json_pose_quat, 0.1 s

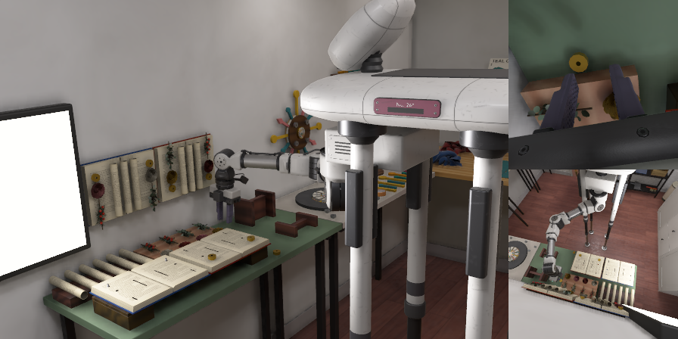R 856 -172 70, 9 0 -100, -100 0 -9, 35. Base. Camera -456 1153 723, 64 -73 -25, -76 -65 -5
{"arm": {"position": [0.856, -0.172, 0.070], "rotation": [0.033, -0.707, 0.706, -0.032], "gripper": 0.035}, "base": [0.000, 0.000, 0.000]}

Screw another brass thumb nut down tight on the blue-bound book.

{"arm": {"position": [0.861, -0.172, 0.063], "rotation": [0.033, -0.706, 0.707, -0.032]}}
